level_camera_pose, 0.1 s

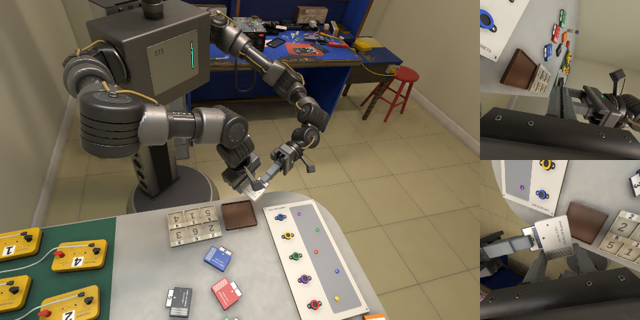R 79 660 505, 23 95 21, -67 31 -67, 49. L 140 649 515, -67 30 -68, -22 -95 -21, 2. Camera 801, 7 74 67, 100 -9 0
R520665376523595521433531433049 L535662379433530432478405479002

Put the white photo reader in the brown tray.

R520665376523595521433531433037 L533663377433530432478405479000
